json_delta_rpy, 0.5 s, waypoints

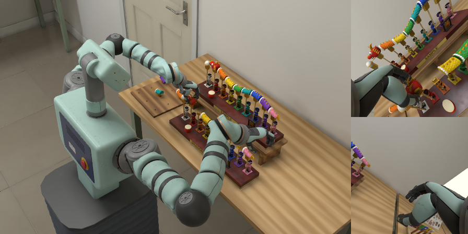R 399 -402 362, 32 -12 -94, 88 -32 34, 39, tips 12 14 104, 20 65 105, 6 65 105. L 503 99 180, -2 -3 -100, -100 -1 2, 27, tips 13 -20 104, 20 -60 105, 6 -59 105. Base. Camera -403 -1031 1381, 44 60 -67, 80 -60 -2

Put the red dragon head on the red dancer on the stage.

{"right": {"position": {"x": -0.1, "y": -0.1, "z": 0.0}, "grip": 0.49, "thumb": {"thumb_x": 0.1, "thumb_y": -0.2, "thumb_z": 0.0}, "index": {"index_x": 0.0, "index_y": 0.2, "index_z": 0.0}, "middle": {"middle_x": 0.0, "middle_y": 0.1, "middle_z": 0.0}}, "left": {"position": {"x": 0.5, "y": 0.3, "z": -1.5}, "grip": 0.36, "thumb": {"thumb_x": 0.0, "thumb_y": 1.0, "thumb_z": 0.0}, "index": {"index_x": 0.4, "index_y": -1.1, "index_z": -0.1}, "middle": {"middle_x": 0.0, "middle_y": -1.0, "middle_z": 0.0}}, "base": {"forward": 0.0, "left": 0.1, "turn_left": 0.0}}
